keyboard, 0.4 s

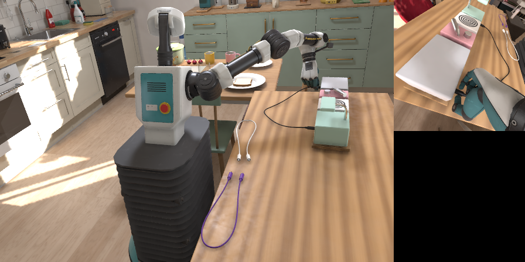R 530 637 1512, 32 94 8, -37 21 -90, 8, tips 18 30 107, 18 62 107, 7 45 63, -10 43 56, -22 42 51. Base. Camera 1468, -5 47 88, 100 10 0

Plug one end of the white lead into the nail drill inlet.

> a3 r28 w1 z2 thumb 0 1 -1 index 0 -1 0 middle -1 -1 8 ring 0 -3 7 little 1 -2 4
